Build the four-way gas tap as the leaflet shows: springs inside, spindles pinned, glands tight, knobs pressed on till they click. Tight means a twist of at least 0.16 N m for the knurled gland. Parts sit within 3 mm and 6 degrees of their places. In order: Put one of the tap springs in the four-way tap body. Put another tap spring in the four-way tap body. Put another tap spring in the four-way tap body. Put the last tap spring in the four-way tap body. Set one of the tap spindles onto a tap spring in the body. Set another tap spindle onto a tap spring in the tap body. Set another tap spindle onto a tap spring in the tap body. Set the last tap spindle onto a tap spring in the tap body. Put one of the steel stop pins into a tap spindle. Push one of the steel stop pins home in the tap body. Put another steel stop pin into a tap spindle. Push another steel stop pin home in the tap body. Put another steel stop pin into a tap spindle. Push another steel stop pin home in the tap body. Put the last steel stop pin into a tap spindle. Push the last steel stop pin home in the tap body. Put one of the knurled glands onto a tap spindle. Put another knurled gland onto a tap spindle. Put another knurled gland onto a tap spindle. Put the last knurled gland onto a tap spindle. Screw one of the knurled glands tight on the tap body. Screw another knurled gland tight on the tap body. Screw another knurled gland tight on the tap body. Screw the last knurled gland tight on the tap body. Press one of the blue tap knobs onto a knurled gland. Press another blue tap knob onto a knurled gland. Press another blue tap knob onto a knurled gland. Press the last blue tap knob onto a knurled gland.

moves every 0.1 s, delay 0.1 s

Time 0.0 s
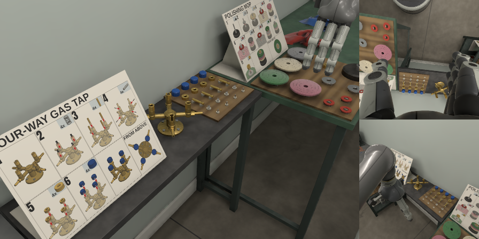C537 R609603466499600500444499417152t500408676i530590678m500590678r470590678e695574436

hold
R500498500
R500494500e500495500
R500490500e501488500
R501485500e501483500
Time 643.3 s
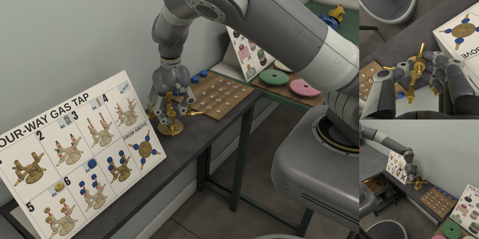C537 R497651459499600501401499484024t500476676i530518677m500524678r470520677e519531377

R499500500500536500500
R499500499500536500500
R498500499500535500500
R498500499500534500500
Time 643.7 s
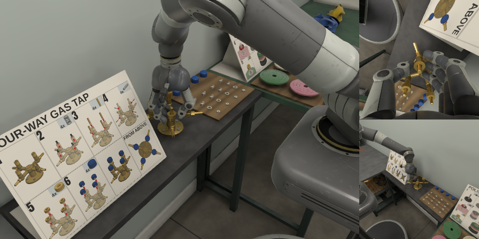C537 R497651459500600501407499537024t500476676i530518677m500524678r470520677e518533376

R499500500500528500500
R499500501500520501500
R499500501500511501500
Rm500495499
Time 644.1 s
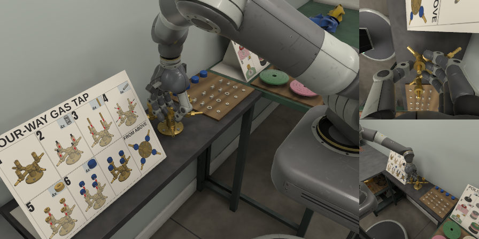C537 R497651459500600501427499568024t500476676i530518677m500524678r470520677e517534375

hold
hold
R500500500500500500500
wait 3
R500500500
hold
hold
Rm500494498
Rt500505499m500496499
Rt500501500m500499500
Rt500499500i500501500m500501500r500501500
Rt500498500i500503500m500502500r500503500
Rt500496500i500504500m500504500r500504500
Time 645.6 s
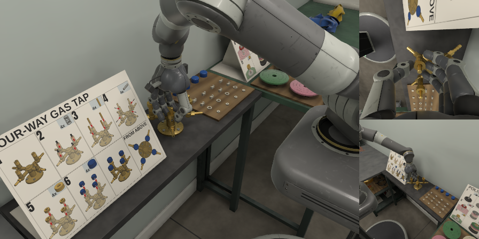C537 R497651459500600502427499569027t500475676i530518677m500525678r470520677e517534375

Rt500495500i500506500m500505500r500506500
Rt500493500i500509501m500505500r500507501
Rt500495500m500502500r500506501
hold
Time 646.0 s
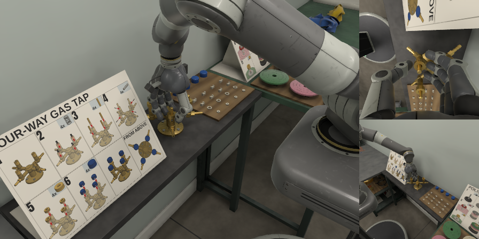C537 R497651459500600501428499569037t500470676i530526678m500530678r470526678e517534375

Ri500503500r500503500
R500500500500498500500
R499500500500490500500r500501500
R498500500500479500500
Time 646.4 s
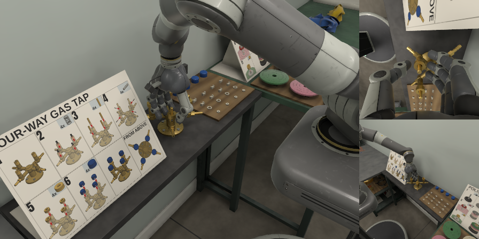C537 R497651459500600501425499566039t500468676i530530678m500530678r470530678e518534375

R499500500500467500500
R500500500500459500500
R500499500500456500500
R500499500500455500500
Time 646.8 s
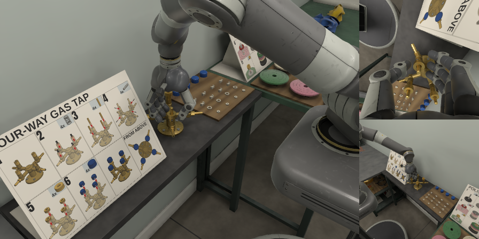C537 R497651459499600501402499519039t500468676i530530678m500530678r470530678e519531377

R500500500500455500500
R500500499500458500500
R501499499500466500500
R500499500500477500500
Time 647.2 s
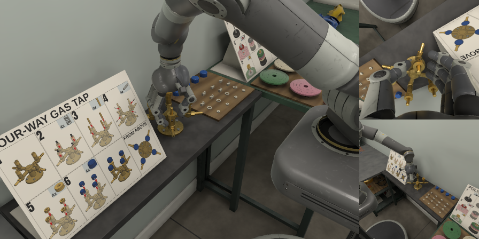C537 R497651459499600500411499454039t500468676i530530678m500530678r470530678e521528380

R500500500500488500500
hold
hold
Rt500506500i500495500m500495500r500495500
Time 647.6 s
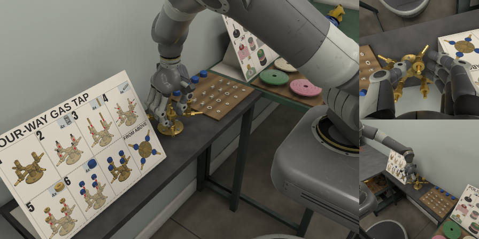C537 R497651459499600500420499440039t500468676i530530678m500530678r470530678e521528380

Rt500512500i500488500m500488500r500488500
Rm500488500r500488500
Rt500505498i500498499m500498499r500498499
Rt500510495i500498498m500496497r500498498
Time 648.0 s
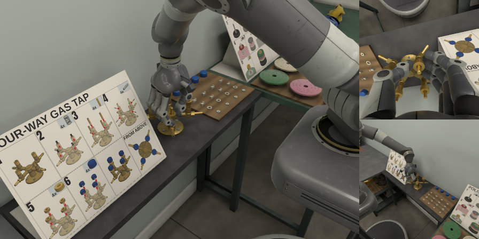C537 R497651459499600500420499441025t500475677i530520678m500523679r470520678e521528380

Rt500519491i500495497m500491496r500495497
Rt500523490i500492497m500488496r500491497
Rt500521491
Rt500521491i500494498m500485495r500494498
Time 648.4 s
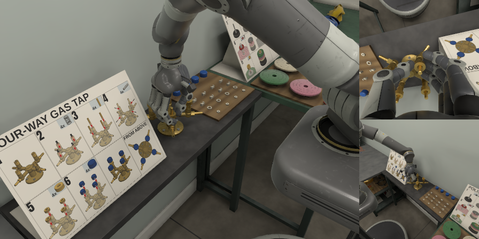C537 R497652459499600500419499441023t500478674i530515675m500525678r470514675e521528380

Rt500521492i500496499m500483495
hold
hold
Rr500499500
hold
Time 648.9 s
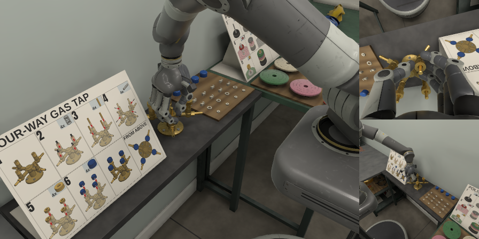C537 R497651459499600500419499441023t500479675i530511674m500525678r470511674e521528380

R497499498501502500500
R497499498501504500500
R497499498500507500500m500482494
R497499499500508500500
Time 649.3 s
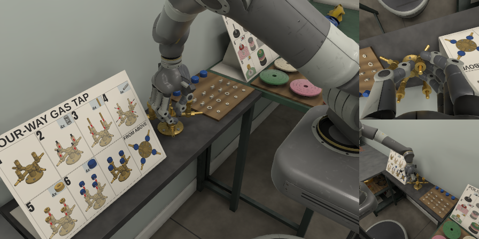C537 R497651459499600501416499446023t500479675i530511674m500525678r470510674e521528380

R497499499500509500500
R497499498500509500500
R497499498500509500500
R497499499500509500500
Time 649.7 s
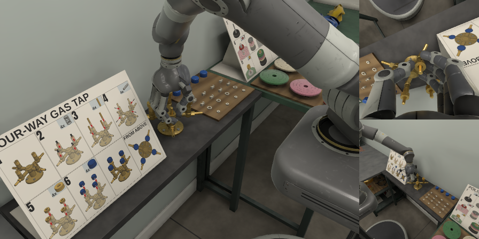C537 R497651459499600501409499458023t500479675i530511674m500525678r470510674e521529379

R497500499500509500500
R497500499500509500500
R497499498500507501500
R497499498500504501500
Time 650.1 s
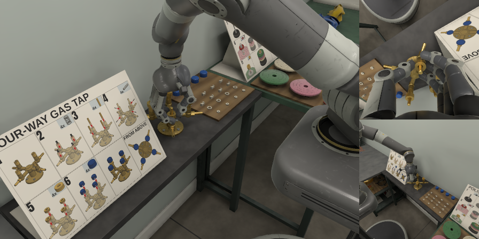C537 R497651459499600500405499469023t500479675i530511674m500525678r470510674e520529379

R497499498500503500500
R497499498500504500500
R497499499500504500500
R497499499500503500500t500520492
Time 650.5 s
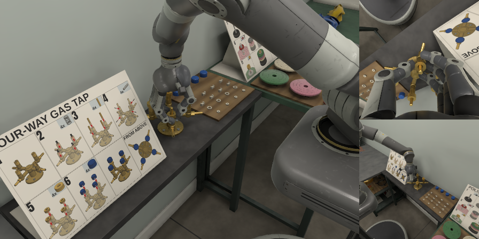C537 R497651459499600500404499473023t500479675i530511674m500525678r470510674e520529379

R497499498500503500500m500481494
R497499498500504500500
R497500499500504500500
R497500499500504500500
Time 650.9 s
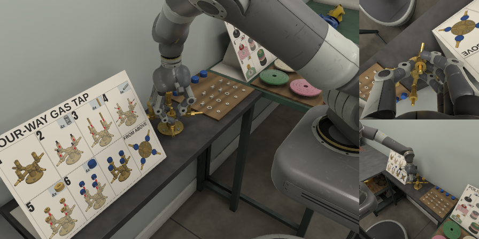C537 R497651459499600500403500477023t500479675i530511674m500525678r470510674e520530379

R497499498500503501500
R497499498500503501500
R497500498500504500500
R497500498500504500500
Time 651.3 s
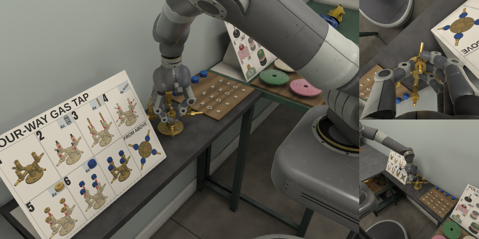C537 R497651459499600501402499482023t500479675i530511674m500525678r470510674e520530379

R497499498500503500500
R497499498500503500500
R497500498500503500500
R497500498500504500500
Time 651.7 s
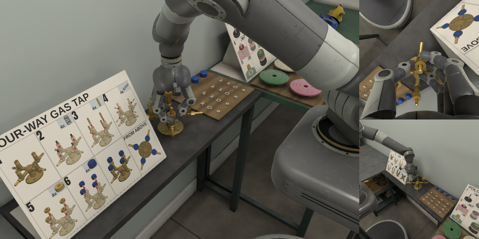C537 R497651459499600501401499486023t500479675i530511674m500525678r470510674e520530379

R497499498500507500500
R497500498500508500500
R497500498500509500500
R496499498500510500500
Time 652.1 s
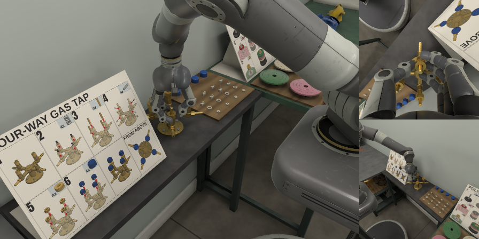C537 R497651459500600501400500497023t500479675i530511674m500525678r470510674e519530378

R496500499500509501500t500519492m500481493
R496500499500509501500e498504496
R496499499500507500500
R496500499500505500500
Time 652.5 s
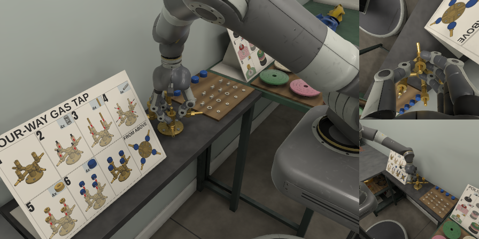C537 R497651459500600501400500509023t500479675i530511674m500525678r470510674e519532377

R497500499500504500500
R500500500500499500500
hold
Rt500520492i500498500m500478493r500498500
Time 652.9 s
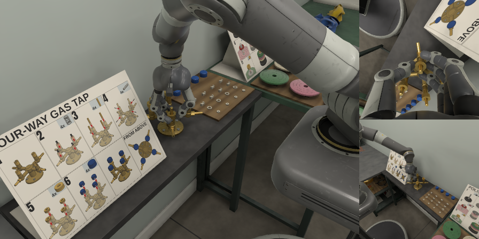C537 R498651459500600501400500509023t500480675i530511674m500526678r470510674e519532377

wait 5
Rt500518493r500501501
hold
hold
Rt500516494i500501501m500478493
Rr500501500
Rt500515494i500502501m500479493
hold
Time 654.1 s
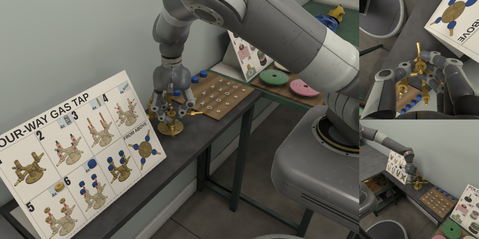C537 R498651459500600501400499509023t500480675i530510675m500526678r470510675e519532377

Rt500514494m500480493r500501500
R499500500500503500500
R499500500500505500500
R499500500500505500500t500516494m500479493
R499500499500505500500
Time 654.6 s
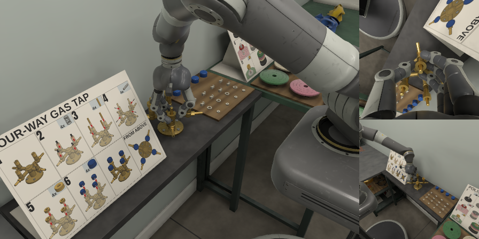C537 R498651459500600501401499514023t500480675i530511675m500526678r470510675e519532377

R498500499500505500500
R498500499500505500500
R498500499500505500500
R498500499500505500500
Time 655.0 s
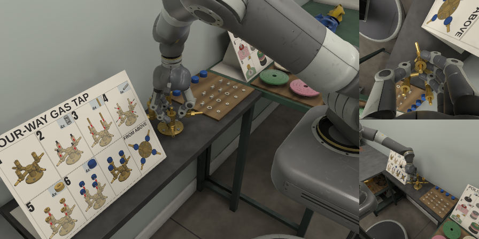C537 R498651459500600501402499521023t500480675i530511675m500526678r470510675e519532377

R498500499500505500500
R498500498500505500500
R498500498500505500500
R498500499500505500500
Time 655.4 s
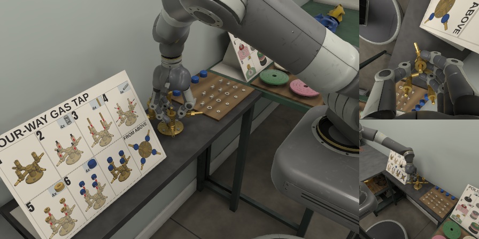C537 R498651459500600501404500527023t500480676i530511675m500526678r470510675e518532377

R498500499500505500500
R499500499500505500500
R499500499500505500500
R498500499500505500500t500515494
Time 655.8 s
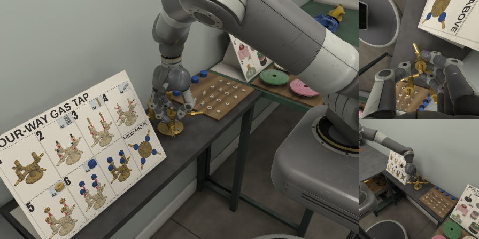C537 R498651459500600501406500534023t500480675i530511675m500526678r470510675e518532376

R498500499500506500500
R499500499500505500500
R499500499500505500500
R498500499500505500500
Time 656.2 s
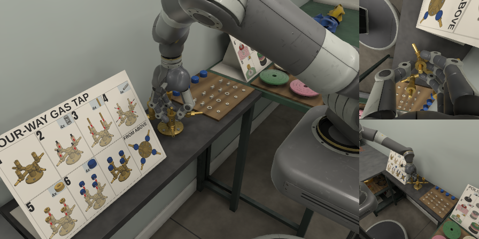C537 R498651459500600501409500541023t500480675i530511675m500526678r470510675e518533376

R498500499500505500500
R498500499500505500500
R498500499500505500500
R498500499500505500500
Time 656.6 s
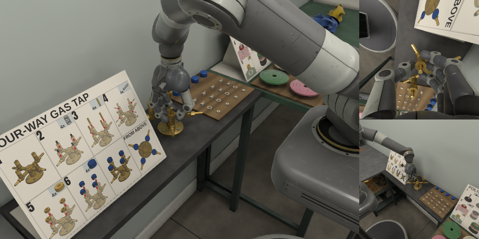C537 R498651459500600501412500547023t500480676i530511675m500526678r470510675e518533376

R499500500
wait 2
Rt500510497m500486496
Rt500502499m500497499
Rt500499500i500501500m500501500r500501500
Rt500498500i500503500m500502500r500503500
Rt500497500i500504500m500503500r500504500
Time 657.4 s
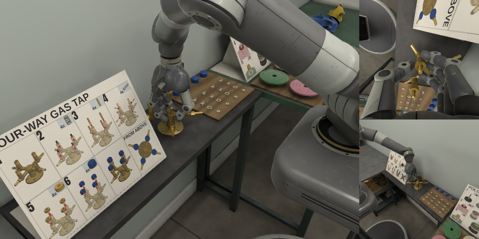C537 R497651459500600501413500549027t500477676i530512675m500527679r470511675e518533376

Rt500495500i500508501m500505500r500508501
Rt500490499i500514502m500507499r500514502
Rt500491500i500513503m500503500r500514503
Rt500494500i500510502m500499500r500511502
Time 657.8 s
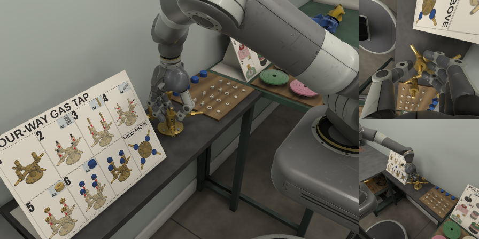C537 R497651459500600501413500549040t500470676i530524676m500533678r470523676e518533376

Rt500498500i500506501m500497500
R499500500500498500500i500503501r500503501
R497499500500491500500i500502501
R496498500500483500500
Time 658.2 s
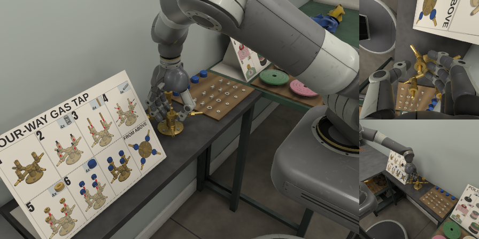C537 R497651459500600501410500543039t500468676i530529678m500530678r470529678e518533376

R498499500500474500500
R500500500500468500500
R500500500500466500500
R500500500500465500500
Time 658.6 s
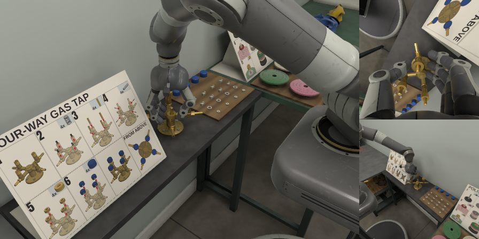C537 R496651459500600501400500499039t500468676i530530678m500530678r470530678e519531377

R500500500500465500500
R500500499500468500500
R500500499500477500500
R501500500500486500500t500504500i500496500m500495500r500496500e500500500
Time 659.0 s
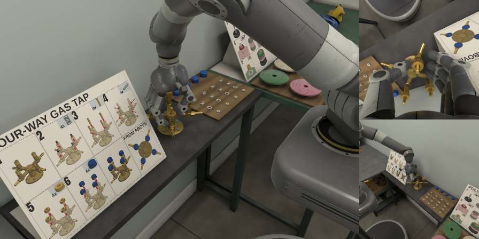C537 R496651458500600501412500453039t500468676i530530678m500530678r470530678e521529379

R502499502500493500500t500505499i500497499m500497499r500497499
R502499502t500501500i500499500m500499500r500499500
R502500501t500505499i500497499m500497499r500497499
Rt500514496i500492498m500492498r500492498
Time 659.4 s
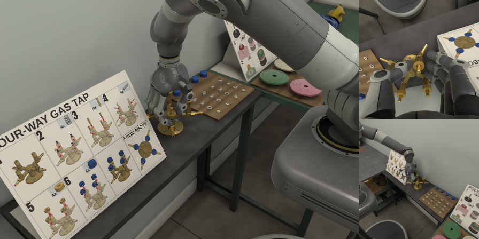C537 R497651459500600501415500448033t500471675i530527678m500527678r470527678e520529379

Rt500504500i500495500m500496500r500496500
Rt500497501m500497501r500497501
Ri500498501m500502501r500498501
Rt500497501i500496501r500497501
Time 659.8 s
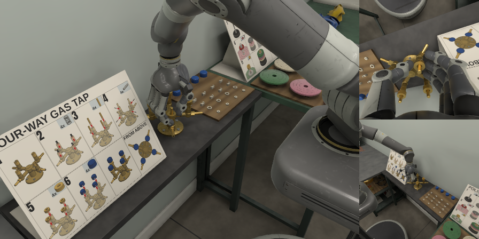C537 R497651459500600501415500448028t500473675i530522678m500524678r470522678e520529379

Rr500495500
Ri500495500r500495500
Ri500494500r500495500
Ri500494500r500495500
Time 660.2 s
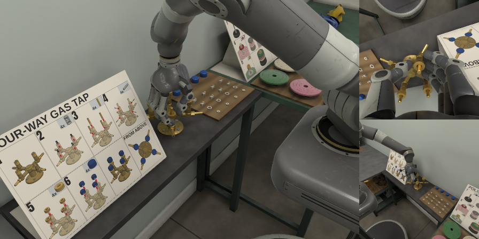C537 R497651459500600501415500448031t500472676i530517678m500526678r470517678e520529379

Ri500495500r500495500
Ri500494500r500495500
Ri500494500r500495500
Ri500495500r500495500
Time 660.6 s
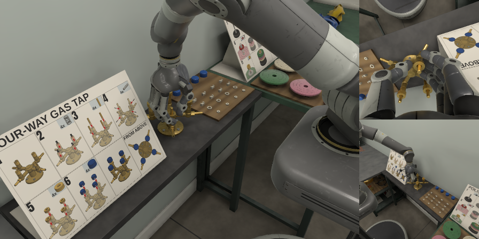C537 R497651459500600501415500448031t500472676i530510679m500526678r470511678e520529379

Rt500503499i500498499m500498499r500499499
Rt500515495i500493497m500492498r500494497
R500500500500501500500t500505500i500499500m500495500r500498500
R500500500500502500500t500498501m500500501r500498501
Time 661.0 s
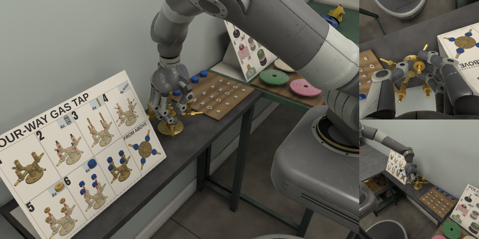C537 R497651459500600501414500449025t500476675i530505677m500524678r470507676e520529379

R499499500500504500500t500508498i500498499m500495499r500498500
R500500500500506500500t500520492i500491495m500489496r500492496
R500501500500506500500t500529487i500486493m500485494r500488493
R499500499500506500500t500526487m500485494
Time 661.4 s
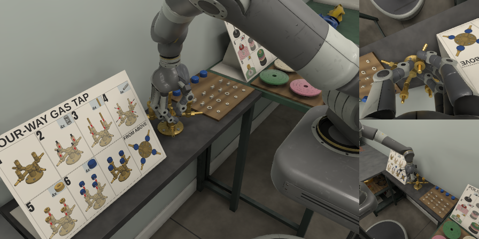C537 R497651459500600501410500455023t500479675i530498674m500525678r470500674e520529379

R498500499500507501500t500525488i500492497m500480493r500493497
R497500498500507501500t500523489
R497499498500507500500m500478493
R497500498500507500500
